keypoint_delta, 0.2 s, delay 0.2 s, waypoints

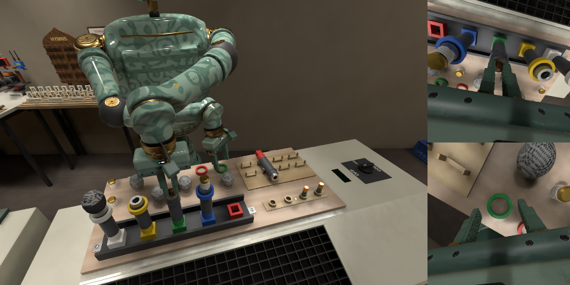R 12 488 560, 17 98 -11, -52 0 -85, 63. L -119 360 317, 0 100 -1, -97 0 -23, 13. Base. Camera 523, -2 58 82, 100 4 0

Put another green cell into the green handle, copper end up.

R500515500501500499500501500 L500500500488500496512500502 B500499500
